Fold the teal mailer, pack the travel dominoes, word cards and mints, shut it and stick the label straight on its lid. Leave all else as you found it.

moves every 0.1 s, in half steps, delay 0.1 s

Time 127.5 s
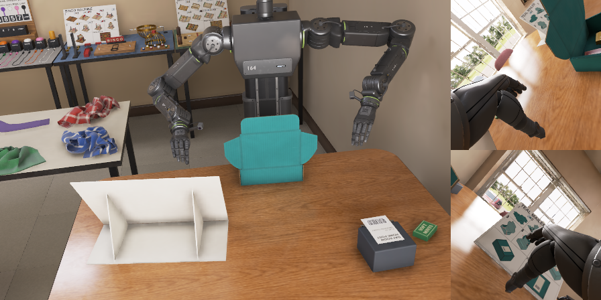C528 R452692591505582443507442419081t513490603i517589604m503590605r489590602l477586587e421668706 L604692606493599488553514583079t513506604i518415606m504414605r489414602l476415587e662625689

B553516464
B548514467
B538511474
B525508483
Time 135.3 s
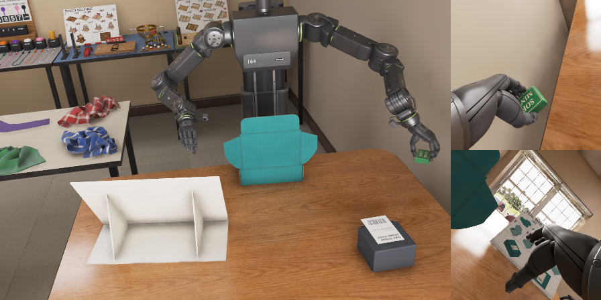C528 R459692612509582443512442419081t513490603i517589604m503590605r489590602l477586587e422668724 L655703594500600499417501555039t513481604i517429607m503430606r490431602l477429591e644643681

hold
hold
L500494507500500500500
L499496506
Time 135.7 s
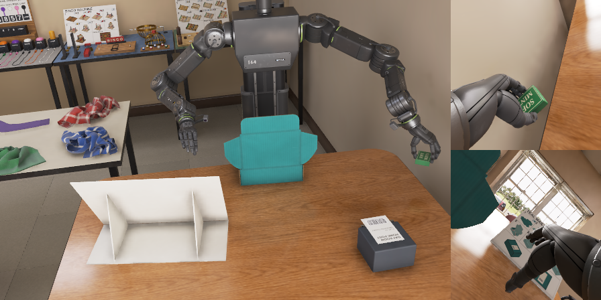C528 R459692611509582443512443419081t513490603i517589604m503590605r489590602l477586587e422668724 L655704593500600500417500556039t513481604i517429607m503430606r490431602l477429591e644643681

hold
hold
hold
hold
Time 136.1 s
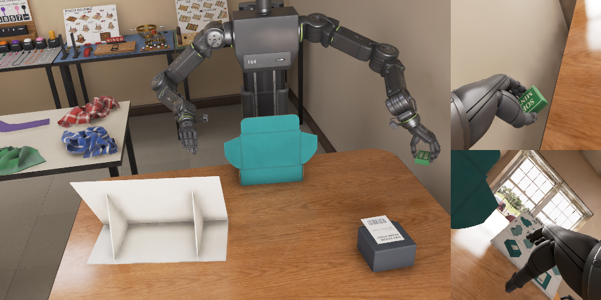C528 R459692611509582443512443419081t513490603i517589604m503590605r489590602l477586587e422668724 L655704593500600500417500556039t513481604i517429607m503430606r490431602l477429591e644643681

L455494530500524500500
L411490558500548500500
L373486581500570500500
L359486592501578502500
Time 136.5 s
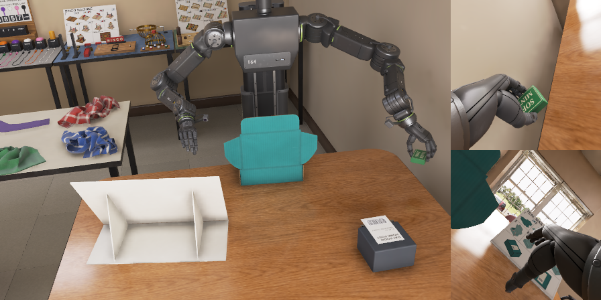C528 R459692611509582443512443419081t513490603i517589604m503590605r489590602l477586587e422668724 L648703597501600500425501566039t513481604i517429607m503430606r490431602l477429591e649641688

L354486596501582502500
L351486595501582502500
L351486595501582502500t499473491i500505500m502520494r499505500e527474545
L350486594502582503500e518482534
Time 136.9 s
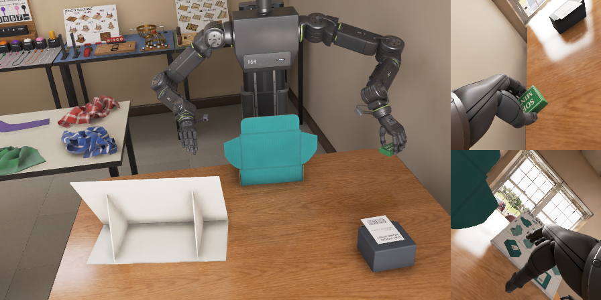C528 R459692611509582443512443419081t513490603i517589604m503590605r489590602l477586587e422668724 L626701612502600499460501592039t513481604i517429607m503430606r490430602l477429591e655638698

L350488587502582503500e511486517
L347490579504582502500
L343494561502582503500
L338498545501582502500
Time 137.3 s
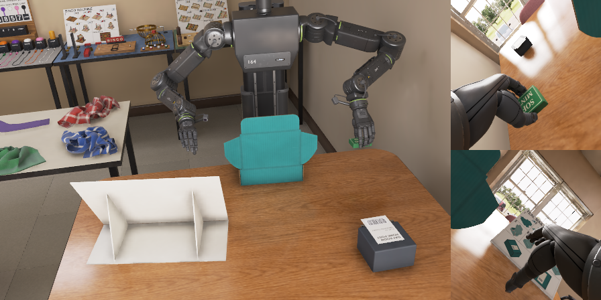C528 R459692611509582443512443419081t513490603i517589604m503590605r489590602l477586587e422668724 L605699624501600500497500600039t513482604i518429607m504431606r489431602l477429591e657637700

L334502526501582502500
L328506512501582502500
L328508502501582502500
L326508496501582502500e419528396
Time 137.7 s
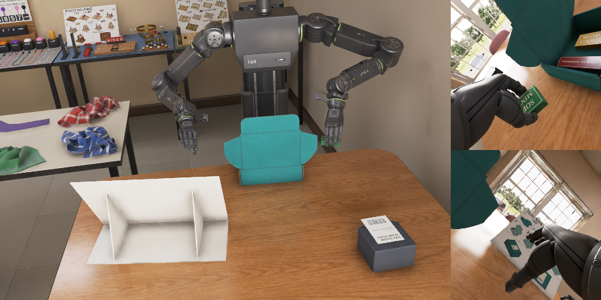C528 R459692611509582443512443419081t513490603i517589604m503590605r489590602l477586587e422668724 L577700629501600500545499589039t513482604i518429607m504431606r489431602l477429591e649643688

L325508495500582503500e406520393
L325506495500582503500
L325508495500582503500t500472490i499504500m500519494
L325508495498582501500
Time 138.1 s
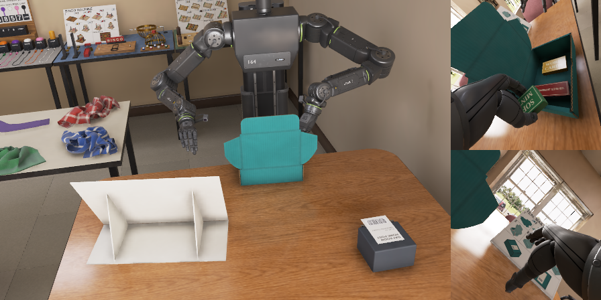C528 R459692611509582443512443419081t513490603i517589604m503590605r489590602l477586587e422668724 L553702629501600501575499566039t513482604i518429607m504431606r489431602l477429591e638646676

L325508495498582501500
L332506494498578501500
L368502495500562503500
L412500499500540503500
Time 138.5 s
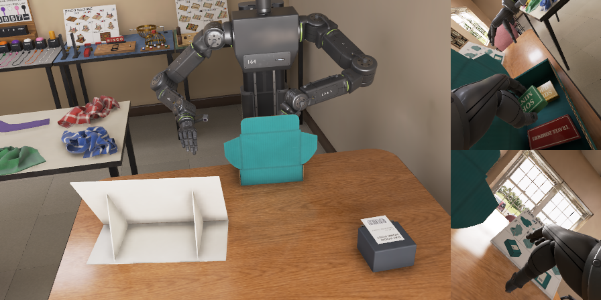C528 R459692611509582443512443419081t513490603i517589604m503590605r489590602l477586587e422668724 L527703628502600501596498528039t513482604i517429607m503431605r489431602l477429591e616647661

L454498502500522503500
L481498502
hold
L500498500498500501500
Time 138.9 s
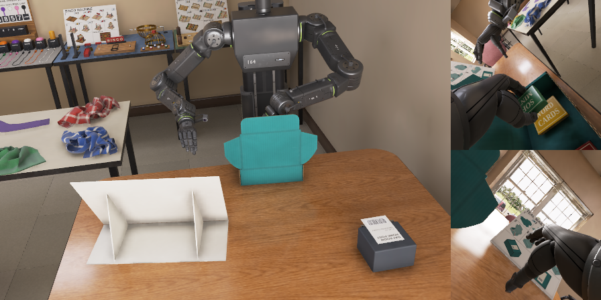C528 R459692611509582443512443419081t513490603i517589604m503590605r489590602l477586587e422668724 L515704628501600501600499510039t513482604i517429607m503431605r489431602l477429591e605648658

hold
hold
hold
L503522508498498501500
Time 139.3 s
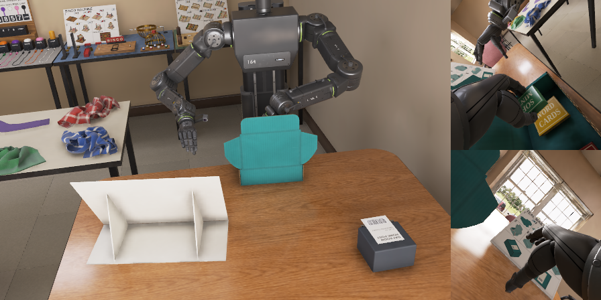C528 R459692611509582443512443419081t513490603i517589604m503590605r489590602l477586587e422668724 L515704627500600500600500510039t513482604i517429607m503431605r489431602l477429591e605648658

L504546512498496501500
L504574512e494532512
L504586509
L504578505
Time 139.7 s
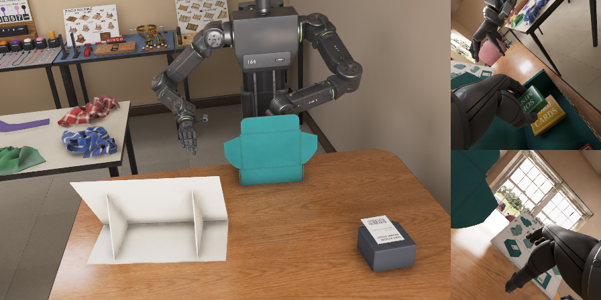C528 R459692611509582443512443419081t513490603i517589604m503590605r489590602l477586587e422668724 L515709628500600500599500511039t513482604i517429607m503431605r489431602l477429591e605651659

L502560503
L501534504
hold
hold
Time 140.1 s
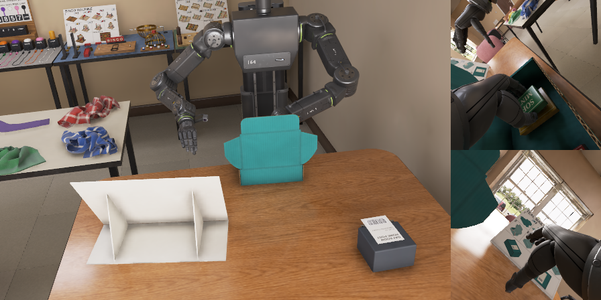C528 R459692611509582443512443419081t513490603i517589604m503590605r489590602l477586587e422668724 L516720629500600500599500511039t513482604i517429607m503431605r489431602l477429591e603655660

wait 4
L503498500
L506498501
hold
hold
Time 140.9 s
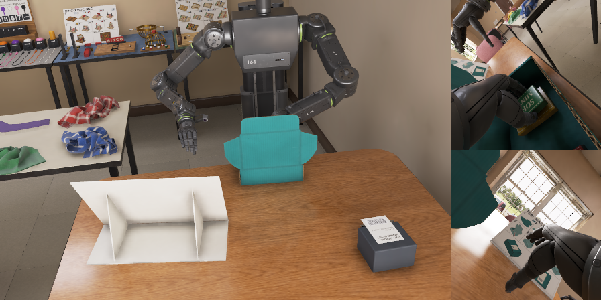C528 R459692611509582443512443419081t513490603i517589604m503590605r489590602l477586587e422668724 L516721629500600500599500511039t513482604i517429607m503431605r489431602l477429591e603656661

L501498502
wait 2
R508500501508498494500 L501496502t499486497i500502500m501510498r501503500
R516502501516494485500 Lt500501500i500501500m500501500r500501500
R521502501523492480500 L501494502i500499500m500499500r500499500l500499500
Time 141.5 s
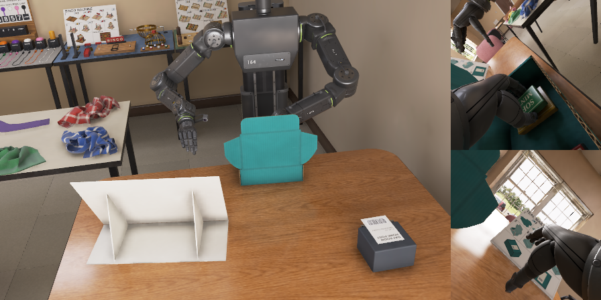C528 R459692611509582444511443419081t513490603i517589604m503590605r489590602l477586587e422668724 L516721629500600500599500511040t513482604i517429607m503431605r489431602l477429591e603656661

R521504501526490478500 L501494502t500501500i500498501m500498500r500498500l500498500
R521504501527490477500 L501492502t500501500i500497501m500498500r500497500l500498500
R520504503527490477500 L502484503t500502500i500497500m500497500r500497500
R521504501527490477500 L502454503t500511500i500492499m500493500r500492500l500493499
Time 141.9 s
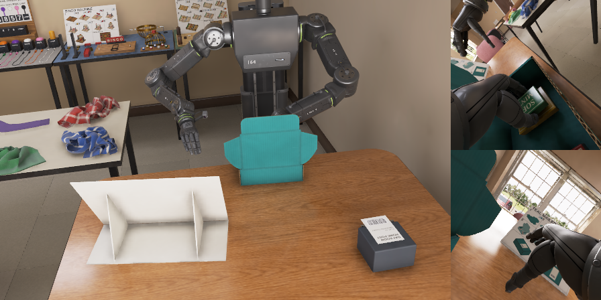C528 R462693612521587455509453412081t513490603i517589604m503590605r489590602l477586587e417661718 L516720629500600500599500511045t513485604i517426608m503428606r489429602l477427591e603655660

R522502503527490477500 L504424502498498501500t500520500i500489498m500488500r500488500l500489497
R521504501527490477500 L508408501496488505500t500523499i501488497m500485500r501487500l500487495
R521504501527490477500 L520412503492474509500i501491497l500491496
R521504501527492477500 L532434503483452518500r501493499
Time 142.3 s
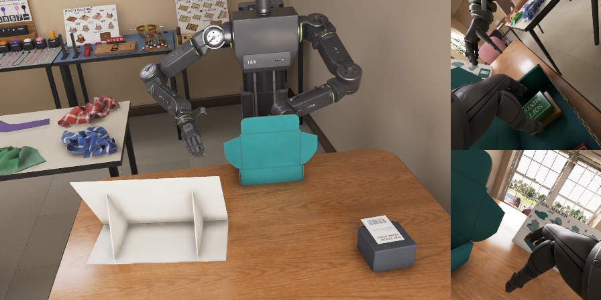C528 R466695612535589470509465407081t513490603i517589604m503590605r489590602l477586587e414654713 L516711629499600499599501513074t513503605i517417606m503416606r489417603l477417588e606652659

R522504503527492477500 L544456505477432525500i500497499
R522504503527492477500 L552474506470416533500
R522506503527490477500 L554482504466408538500r500499500
R524506502527490477500 L557486502463404538500
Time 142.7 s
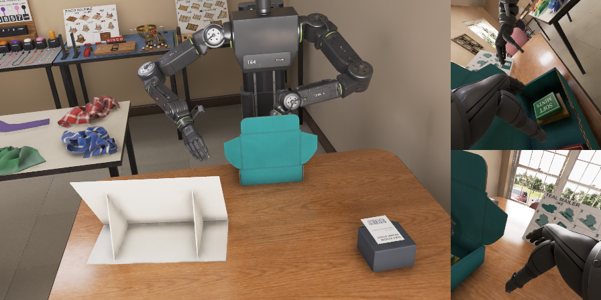C528 R470696612547587485510478403081t513490603i517589604m503590605r489590602l477586587e414651708 L521703628491599487590514542081t513510603i518411604m503411606r490410602l477412586e618654665

R523506500526490475500 L558488501463402538500
R524506499526490475500 L558490501463404538500
R524506502526492478500 L556496500462408536500e469602614
R527504502519492483500 L548516494464422532500
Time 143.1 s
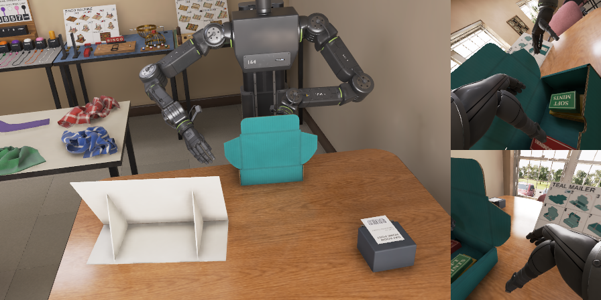C528 R474697613560580502513493401081t513490603i517589604m503590605r489590602l477586587e417654703 L531700627484590460548543577081t513510603i518411604m503411606r490410602l477412585e621677688

R528502504515494486500 L539538488465442524500
R531502504 L527562482469464516500
R532500506 L515576481473482511500
R533498507 L509572486481494505500
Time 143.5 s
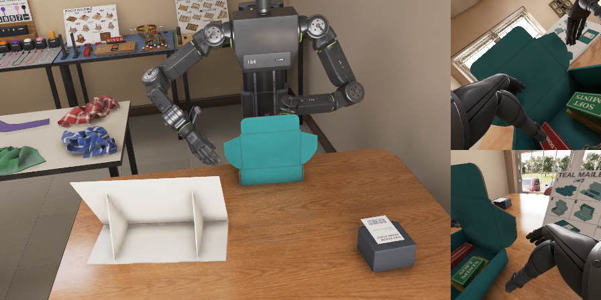C528 R478697613566575510516499401081t513490603i517589604m503590605r489590602l477586587e418656701 L536704625487581442518559579081t513510603i518411604m503411606r490410602l477412585e617684697

R533498507 L504558495
R534498509 L503536500
R532498513 L501520502
R524498532
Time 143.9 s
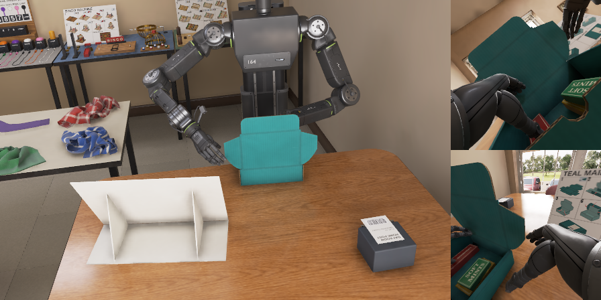C528 R483697614566574511516500401081t513490603i517589604m503590605r489590602l477586587e420657700 L537713623487575435514566574081t513509604i518411604m503411606r490410602l477412585e614687701

R516502548 Lt500503499
R516502563
R524500567 Lt501505498
R540498560i501499500 Lt501506498
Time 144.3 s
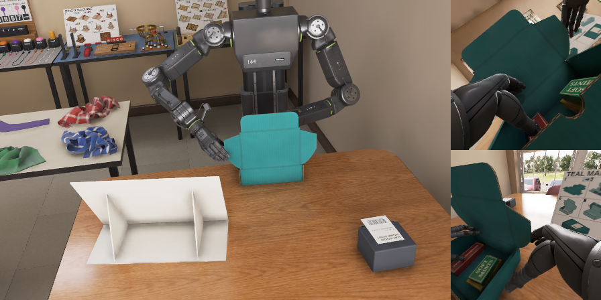C528 R486698620566574510516499401081t513490603i517590604m503590605r489590602l477586587e417656703 L537713623487576436515565575081t512507604i518411604m503411606r490410602l477412585e614687701

R556496548500500500500
R569496531496504498500 Lt502506498
R577496512492508499500i503496502 Lt502507498
R580498492486512498500i503496502e538556491
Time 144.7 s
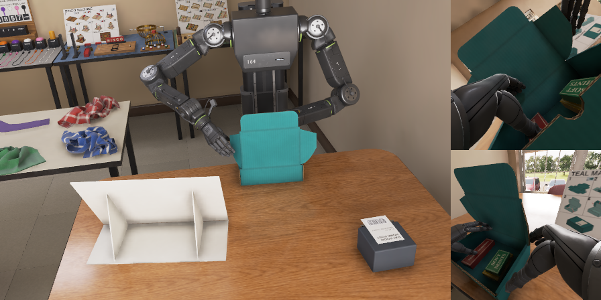C528 R492697628566574509515499401081t513490603i515591603m503590605r489590602l477586587e416655706 L537713623487576437515565575081t511508604i518411604m503411606r490410602l477412585e614687701

R576500475483514498500i504496502 Lt503508497
R568504461483516498500 L502512499
R559508452484514499500i504498501 Lt503509496
R541508459489512498500i503500500 Lt502510496
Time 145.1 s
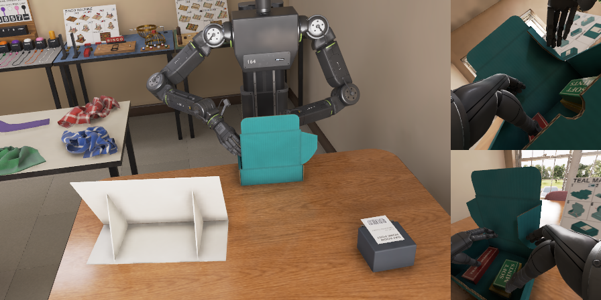C528 R505698624567574497506491401081t513490603i518586605m503590605r489590602l477586587e425667704 L537713623487576436515565575081t512507604i518411604m503411606r490410602l477412585e614687701

R525506471492508499500i502502499
Ri500503499 Lt502511496
R503500498498500501500i498504499
R481496525506492501500m501503499 Lt502512496
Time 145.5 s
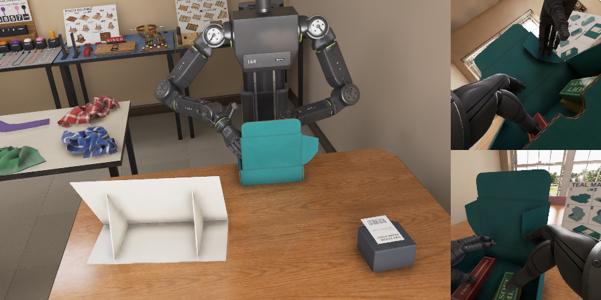C528 R508699620567573491502486401081t513489603i520585606m503588606r489590602l477586587e429671703 L537713623487576436515565575081t512508604i518411604m503411606r490410602l477412585e614687701

R455492549514484502500 Lt503513495
R423490561520480503500i499502499 L501508502
R407492563520480507500m499500500 L501500504500498500500t502513495e502498496
R431496578504486522500i499502499m500499500 L501468512507498500500e512492489
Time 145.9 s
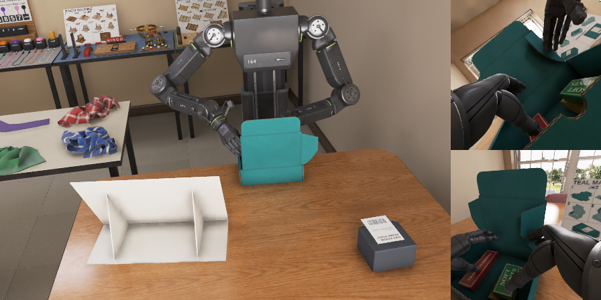C528 R504698626567574499508491401081t513489603i518588605m504591605r489590602l477586587e422664705 L537713623487576436514565575081t513508604i518411604m503411606r490410602l477412585e614687701

R474500595482492539500i500501500 L509434521517500499500t502514494
R535502586455500557500 L530412530528502504500t501508497
R580502549436508564500 L561416537538506511500t499495502
R604498491422516562500 L599440538550512522500t498490504
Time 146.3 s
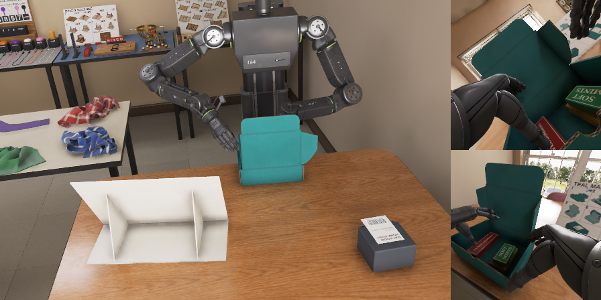C528 R496699638553584500516490402081t513489603i518590604m504590605r489590602l477587586e415655713 L538706625487580442514559579081t515521599i518411604m503411606r490410602l477412585e617685699

R607498446417520556500 L634462534560516532500e657386519
R595512423421520545500e654634498 L655478533566518540500t499495502e674350534
R578530421430516533500e638600503 L660484529568518546500e663326539
R553548437445510520500e605568516 L644488504565514549500
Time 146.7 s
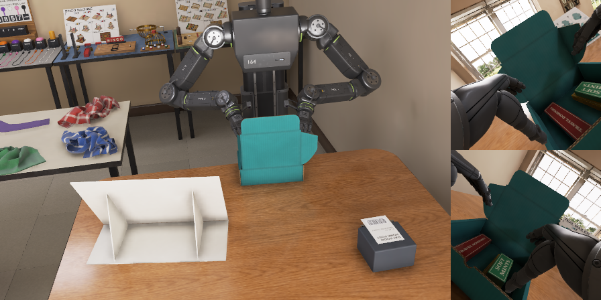C528 R511700632524588460517455412081t513489603i518590604m504590605r489590602l477587586e435680714 L555699631472591469514536592081t513512603i518411604m503411606r490410602l477412585e638671701

R533558457459504509500e578546526 L616488467557508552500
R516558478 L575490420544502552500
R506548491487500500500 L539492390533496550500
R500532497 L494494399520494540500
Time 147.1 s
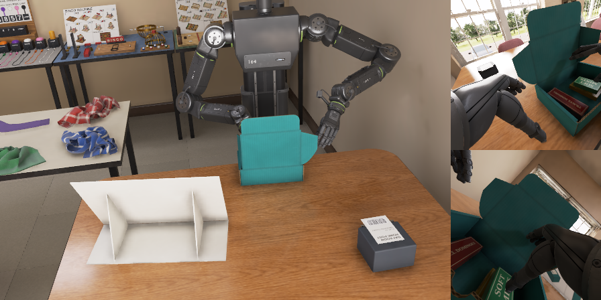C528 R517707623515577438518436425081t513489603i518590604m504590605r489590602l477587586e449689717 L574698629448586502515507599081t513510603i518411604m503411606r490410602l477412585e653649702

R500518500 L464494432512496526500
L449496483
R499514498 L453500521501498504500
Rt501497499 L464502548
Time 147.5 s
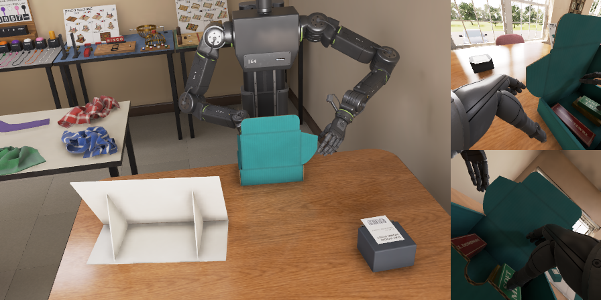C528 R518710623515576437517435426081t512492604i518590604m504590605r489590602l477587586e451689718 L571697617434575508513500599081t513510603i518411604m503411606r490410602l477412585e649651694

Rt502496499 L467502563
Rt502494498 L462500562
Rt503493498 L450500553
L435498537497498500500
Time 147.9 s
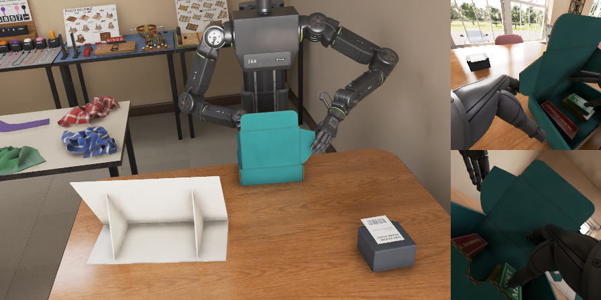C528 R518710623515576437518436426081t511493604i518590604m504590605r489590602l477587586e450689718 L565698626434574507511500599081t513510603i516408603m503410606r490410602l477412585e649654698

Rt504492497 L425496520493494500500i503504502
L422498499488490501500i503505502
Rt505491497 L423500481487488502500i503504502
Rt505490497 L429502463484486502500i504504502
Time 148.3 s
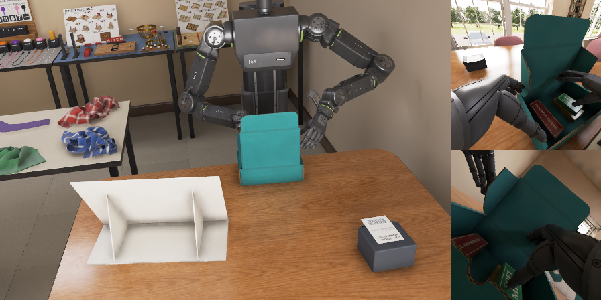C528 R518710623515576437518435426081t511493604i518590604m504590605r489590602l477587586e450689718 L554697629433575502507504600081t513510603i515410604m503410606r490410602l477412585e643663698

Rt505489496 L438506454484486502500
L453508455486486501500i504501500
R498512497t505488496 L468508461490490500500
L481506475i502497499
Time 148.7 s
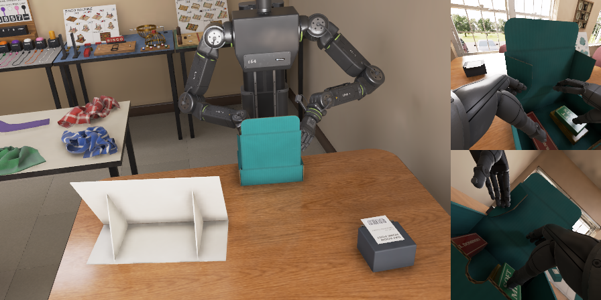C528 R518710623515576437518435426081t512493604i518590604m504590605r489590602l477587586e450689718 L546698623433573492501511599081t513510603i519415606m503411606r490410602l477412585e635671696

Rt504487495 L494502489i499497499m501498499
Rt504486495 L519496521504506499500i498497499m501497499e531474504
L544492552513514500500i497498499
R497510500t504486494 L574492564519520498500
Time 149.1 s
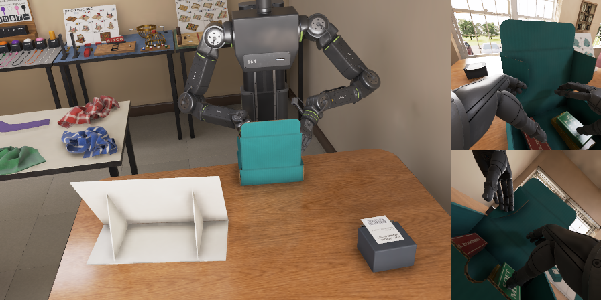C528 R518710623515576437518435426081t513492604i518590604m504590605r489590602l477587586e450689718 L545698622433574490500513599081t513510603i519413605m503411605r490410602l477412585e636670696

R498506501500500500500t503485494 L588494563522522499500
L573494543517518499500i499498499m500501500
Rt502484493 Li500499500
hold
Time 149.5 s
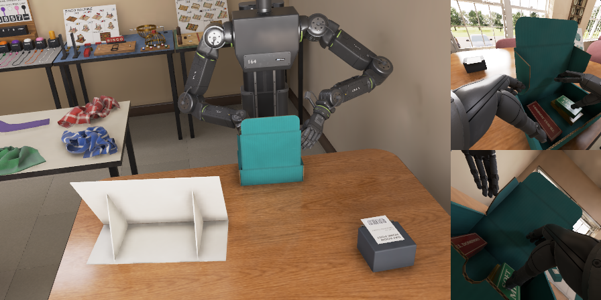C528 R518710623515577438518436426081t514491604i518590604m504590605r489590602l477587586e450689717 L556697630433574503509504600081t513510603i517411604m504410605r490410602l477412585e646660699

Li501501501
hold
Rt501486494
R493488508504502499500 L504488512488498491500
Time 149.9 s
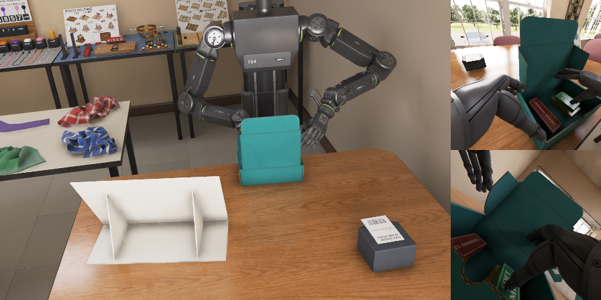C528 R518710623515577437518436426081t514489603i518590604m504590605r489590602l477587586e450689717 L558697632433574506511502599081t513510603i517410604m504411605r490410602l477412585e648657699

R483454521514502502500t500487494 L510466530467496480500
R463430538529498495500 L508442544445492467500
R439420559545492486500t499503501e388426475 L495424546426488458500
R413434574559484472500t498511504e349386484 L466418528419482456500
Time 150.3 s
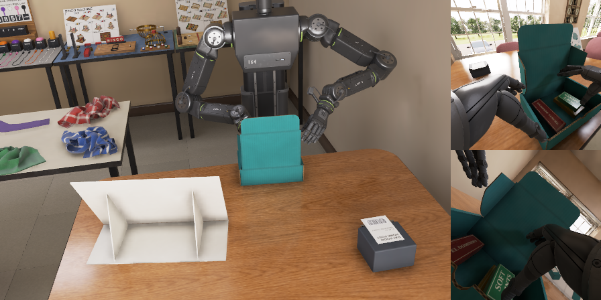C528 R516705625515580442517440422081t515477598i518590604m504590605r489590602l477587586e446687716 L560694634439579495510513599081t513510603i518411604m504411605r490410602l477412585e650657704

R388452580571478464500t498512505e324336496 L432418499419476459500
R381468568569474462500t499508503 L412426477428470464500
R387480543559472468500 L406438466441470472500
R399488516548470474500 L412450464453474478500e364588453
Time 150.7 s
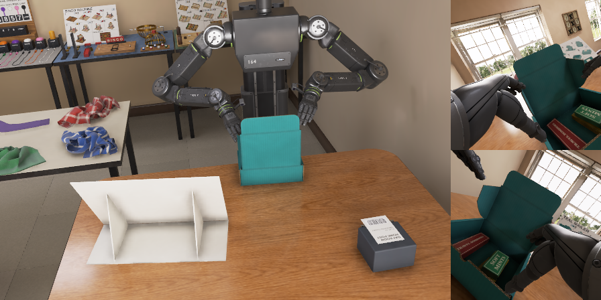C528 R499697638536591478519469407081t513489603i518590604m504590605r489590602l477587586e416659715 L551680634463579451507555583081t513510603i518411604m504411605r490410602l477412585e635676705

R406492499539470478500 L418458465460476480500e372566451
R410494481529472483500 L423462465464478482500e382546454
R415496467525474486500e482428473 L426464466465480484500e387540463
R423498458519472488500e498470471 L429466466465482484500e386536479
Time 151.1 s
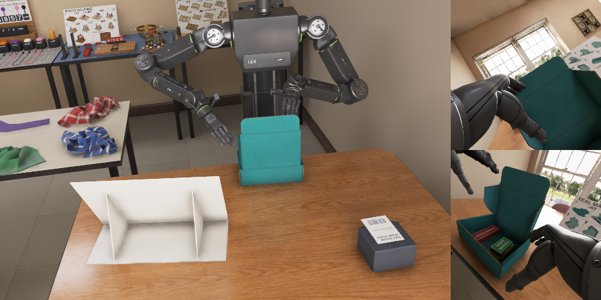C528 R487696640546589502532486406081t513490603i518590604m504590605r489590602l477587586e409642713 L540674628477571433504570572081t513510603i518411604m504411605r490410602l477412585e620683699

R435502451517468489500 L433468458466484485500e393528481
R459512423514456495500 L448472424466486488500e413508465
R483524392512444499500 L464476394468490491500e437488447
R506534362508434504500 L483484405478494497500e465482451
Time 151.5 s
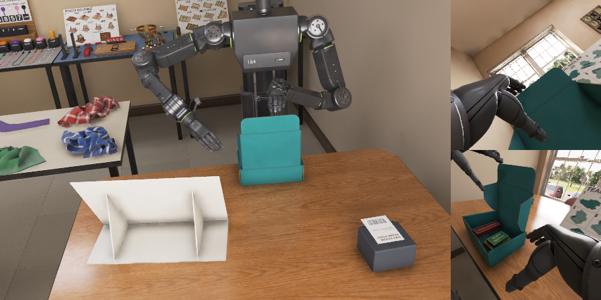C528 R476697633549585519546493411081t513490603i518590604m504590605r489590602l477587586e410640707 L530669621490558419504581558081t513510603i518411604m504411605r490410602l477412585e603688695

R527540351505432506500 L496490438487498500500
R555544370502436509500
R582546403500446510500e673510338 L503496498
R610548449499458508500e644500385
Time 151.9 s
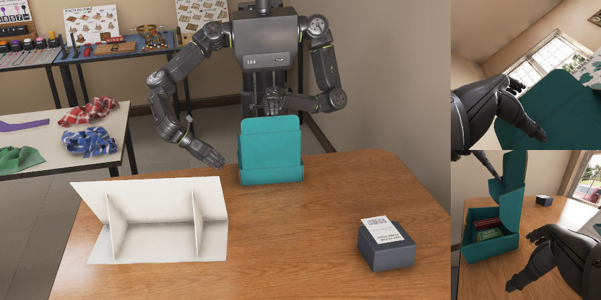C528 R477704611538584538574497433081t513490603i518590604m504590605r489590602l477587586e430654680 L527667608493550414504586550081t513510603i518411604m504411605r490410602l477412585e598686689

R626550484498472507500
R624546511498482507500
R609540525498490504500
R584526534
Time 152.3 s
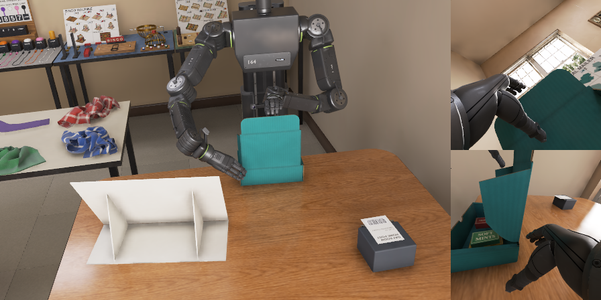C528 R494712605527585545586500448081t513490603i518590604m504590605r489590602l477587586e449655666 L527667608493550414504587550081t513510603i518411604m504411605r490410602l477412585e598686689

R561518537
R536508528
hold
R507500510i500499500
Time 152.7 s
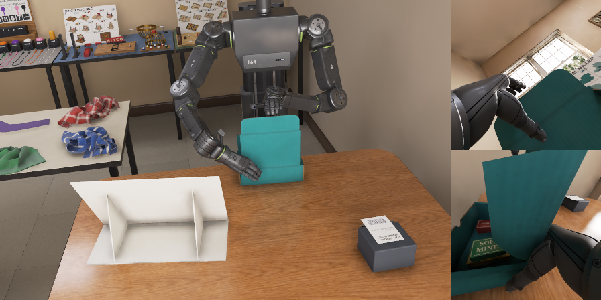C528 R505715610525586545587500450081t513490603i517590604m504590605r489590602l477587586e450658667 L527667609493550414504587550081t513510603i518411604m504411605r490410602l477412585e598686689

hold
hold
Ri501500500
hold
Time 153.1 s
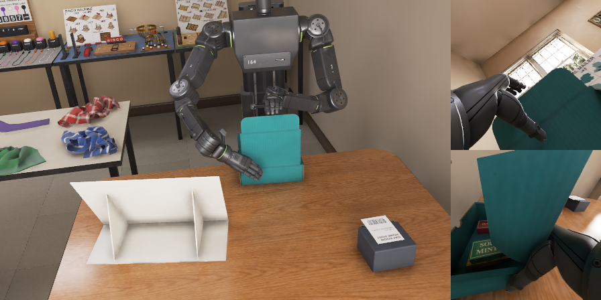C528 R506716611526586545587500450081t513490603i517589604m504590605r489590602l477587586e450659668 L527667608493550414504587550081t513510603i518411604m504411605r490410602l477412585e598686689

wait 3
Ri501499500
hold
hold
Ri501498500
Ri501496501
Ri501495501
Ri501495502
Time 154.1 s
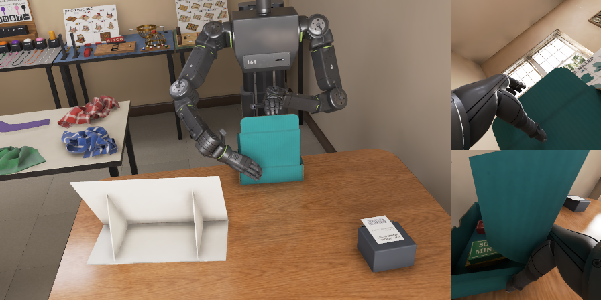C528 R506716611526586545587500450081t513490603i518586604m504590605r489590602l477587586e450659668 L527667608493550414504587550081t513510603i518411604m504411605r490410602l477412585e598686689

Ri500494502
Ri500499501
Ri500501500
hold
Ri499503499
Ri499504499
hold
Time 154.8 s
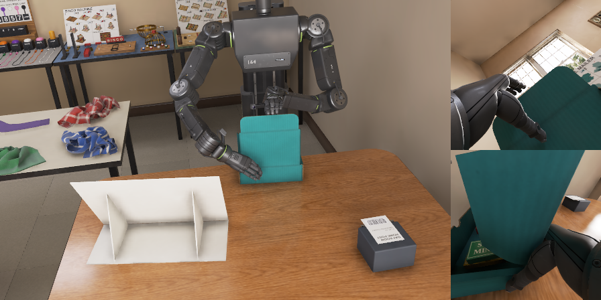C528 R506716611526586545587500450081t513490603i518585605m504590605r489590602l477587586e450659668 L527667608493550414504587550081t513510603i518411604m504411605r490410602l477412585e598686689

hold
Ri500501500 L503502500
L503512488497502500500
L505524476496504501500
L505530476490504500500
